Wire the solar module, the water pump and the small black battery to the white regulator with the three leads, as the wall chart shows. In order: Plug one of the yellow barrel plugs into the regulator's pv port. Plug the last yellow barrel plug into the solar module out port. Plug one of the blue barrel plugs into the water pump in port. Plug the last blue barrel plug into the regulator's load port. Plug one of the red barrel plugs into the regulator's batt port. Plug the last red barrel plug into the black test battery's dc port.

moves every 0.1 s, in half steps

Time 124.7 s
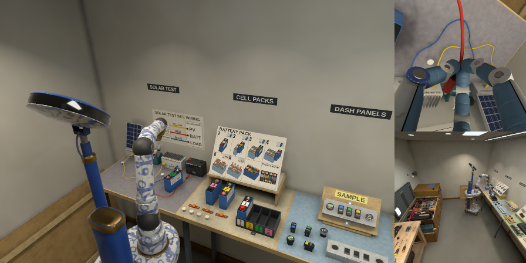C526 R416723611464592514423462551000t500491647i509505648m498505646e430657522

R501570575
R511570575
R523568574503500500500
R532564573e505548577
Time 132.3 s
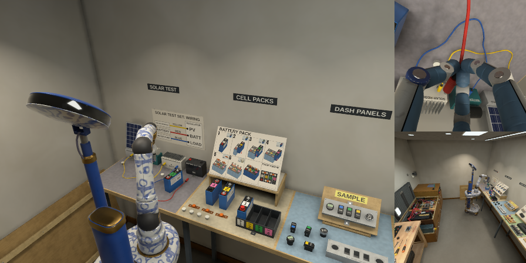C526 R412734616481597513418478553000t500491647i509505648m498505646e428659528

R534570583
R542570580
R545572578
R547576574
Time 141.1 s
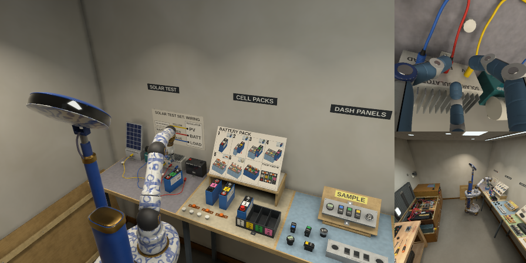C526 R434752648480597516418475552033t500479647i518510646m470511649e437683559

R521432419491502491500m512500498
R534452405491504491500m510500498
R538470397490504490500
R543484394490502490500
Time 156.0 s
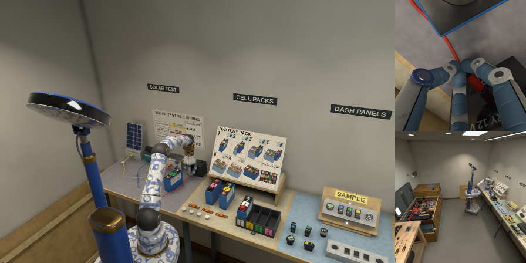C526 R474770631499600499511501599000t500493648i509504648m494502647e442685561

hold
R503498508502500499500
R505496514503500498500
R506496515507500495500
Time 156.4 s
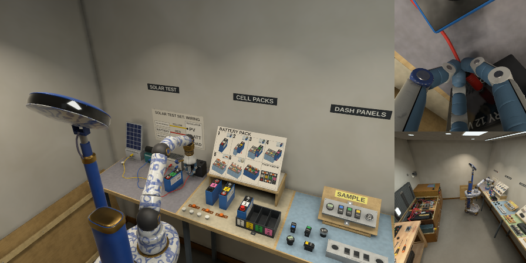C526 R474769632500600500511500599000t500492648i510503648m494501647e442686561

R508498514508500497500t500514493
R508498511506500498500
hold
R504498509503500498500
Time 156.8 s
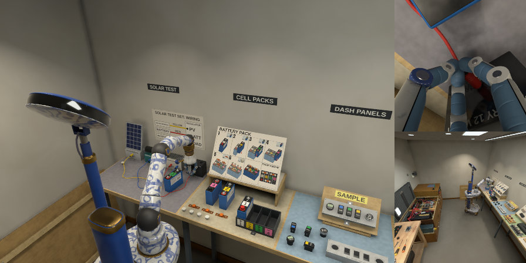C526 R474769633501600502510498599000t500491649i509501648m494500646e442685561

hold
hold
R506498513505500497500
R507498517508500497500
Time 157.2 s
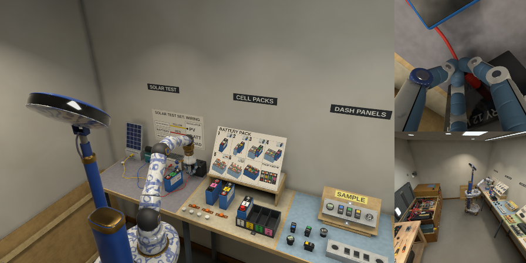C526 R474769633502600503510496599000t500491649i508500648m494499646e442685560

R508498519508500497500
R510500518507500495500
R509500516505500497500
R508500514
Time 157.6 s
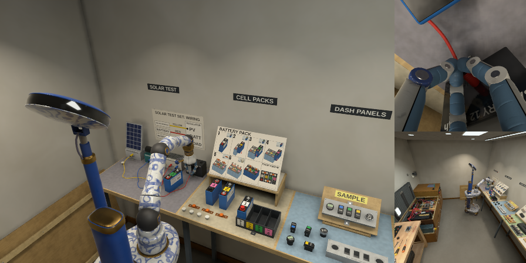C526 R475769635503600506510494599001t500490650i508499647m494497646e441685560

hold
hold
R503500508500500500500
R501500502498500501500
R500500497495500503500
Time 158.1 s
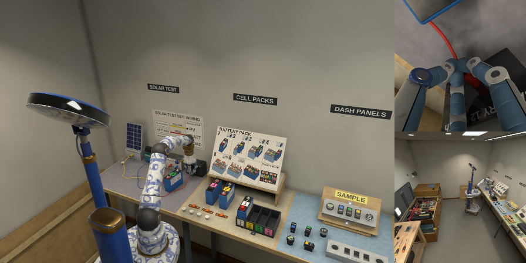C526 R475769634502600504511496599000t500490649i508500647m494499646e441685560

R499500496493500505500
R499500498
hold
hold
hold
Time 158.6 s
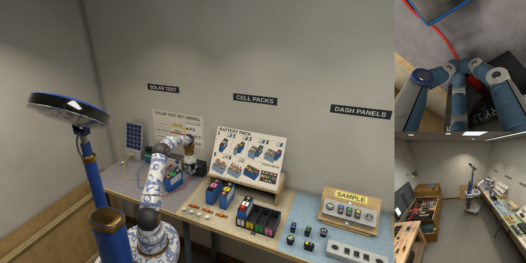C526 R474769633500600502511498599000t500492649i507501647m494501647e442686561

R499500498498500501500
R498500497497500502500
hold
R499500498
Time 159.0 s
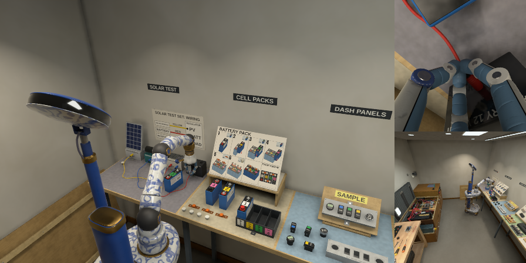C526 R474769633500600500511500599000t500493648i507503648m494502647e443686561

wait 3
Rt500508495i491496494m508496495
Rt500498497i500501497m500501498
Rt500492499i506504499m494505500
Rt500491499i506505499m493506500
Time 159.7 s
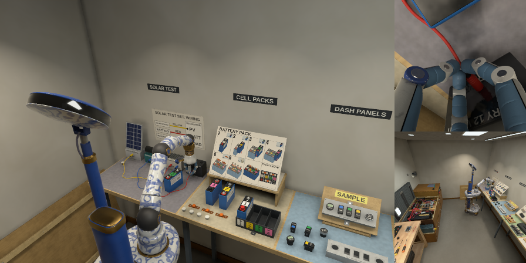C526 R474769633499600500511500599005t500489647i510505646m491504646e442686561

Rt500492499i506505500m493506500
Rt500497500i503503501m494505501
Ri501501500m494505501
hold
Ri499499500m495506502
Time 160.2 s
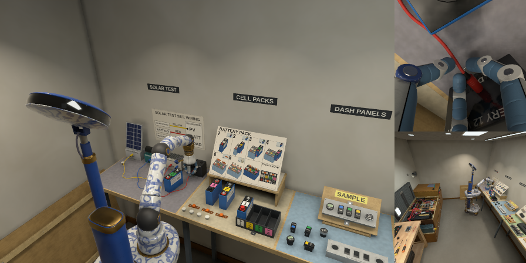C526 R473769632500600500511500599015t500484647i514508646m487506645e442686561

hold
hold
R499474496t500494500i505503500m490510501
R495448489498498501500t500489500i510506500m483514501
R483424480498494501500t500484500i514508500m478516499
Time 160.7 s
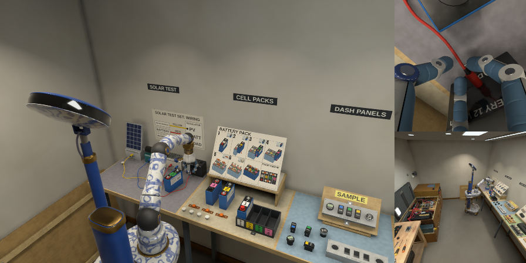C526 R473764631500600500511500599028t500479647i517510646m479514647e442683559

R472416471499492498500t500483500i516509500m484509499e475456464
R460412464499492498500t500482500i517510500m488505500e469450456
R454414462500490500500t500482500i517510500m490504501e471450452
R447420459498490501500t500484500i515508500m490504501
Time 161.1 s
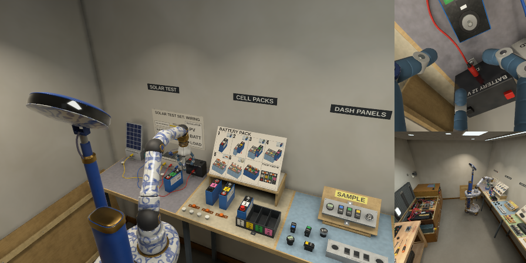C526 R466747625500600501504499600070t500457647i536521647m461523647e436673550

R441424458498490501500
R436430457498492501500i505503500
R434436456498492501500
R438446458
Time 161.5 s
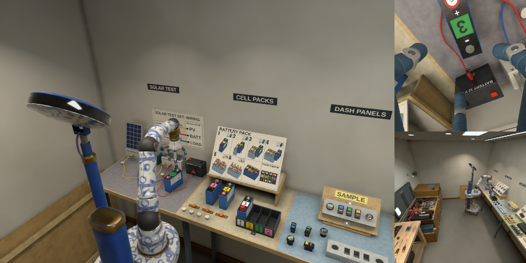C526 R453732616500600501498499600089t500447647i545526647m455526647e431664538

R447458466
R468478483
R488492494
hold
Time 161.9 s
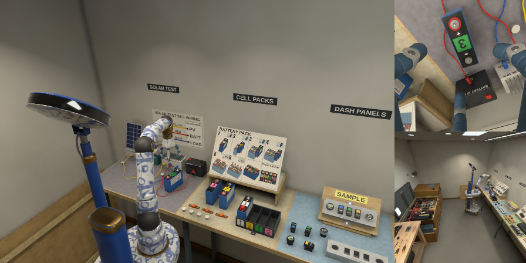C526 R445727611500600500497500600089t500447647i546526647m455526647e429661532

R500500500500498500500
hold
hold
hold
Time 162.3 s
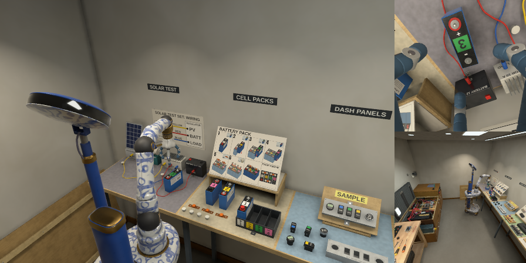C526 R445727611500600500496500600089t500447647i546526647m455526647e429661532

hold
hold
hold
hold
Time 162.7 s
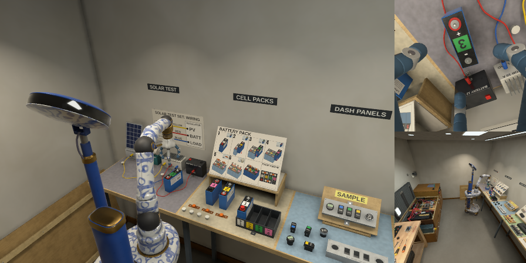C526 R445727611500600500496500600089t500447647i546526647m455526647e429661532

hold
hold
hold
hold
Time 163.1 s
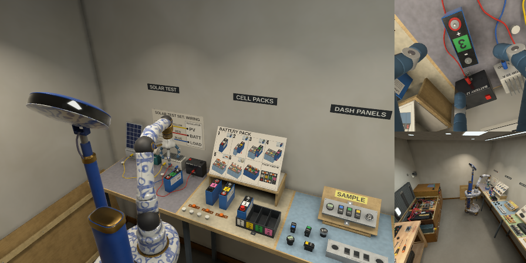C526 R445727611500600500496500600089t500447647i546526647m455526647e429661532

done
